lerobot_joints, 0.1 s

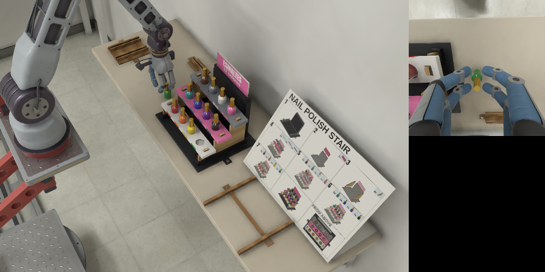R joints -3 28 123 0 29 -86, 713 24 69, 0 0 -100, 2 100 0, 19, tips 18 -17 147, 18 18 147, -18 18 147, -18 -19 146. Torso joints 453. Base. Camera 186 -1072 1215, 35 54 -77, 84 -54 1
{"j1.pos": -3.0, "j2.pos": 27.7, "j3.pos": 122.9, "j4.pos": 0.1, "j5.pos": 29.4, "j6.pos": -86.2, "grip.pos": 15, "thumb_x.pos": 18.5, "thumb_y.pos": -17.1, "thumb_z.pos": 146.7, "index_x.pos": 18.4, "index_y.pos": 17.7, "index_z.pos": 146.7, "middle_x.pos": -18.4, "middle_y.pos": 18.5, "middle_z.pos": 146.6, "ring_x.pos": -18.4, "ring_y.pos": -18.6, "ring_z.pos": 146.5, "t1.pos": 452.5, "forward.pos": 0.0, "left.pos": 0.0, "turn_left.pos": 0.0}

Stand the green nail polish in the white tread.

{"j1.pos": -3.0, "j2.pos": 28.2, "j3.pos": 123.0, "j4.pos": 0.1, "j5.pos": 28.8, "j6.pos": -86.2, "grip.pos": 8, "thumb_x.pos": 18.5, "thumb_y.pos": -12.1, "thumb_z.pos": 146.7, "index_x.pos": 18.4, "index_y.pos": 12.7, "index_z.pos": 146.7, "middle_x.pos": -18.4, "middle_y.pos": 13.5, "middle_z.pos": 146.6, "ring_x.pos": -18.4, "ring_y.pos": -13.5, "ring_z.pos": 146.5, "t1.pos": 452.6, "forward.pos": 0.0, "left.pos": 0.0, "turn_left.pos": 0.0}
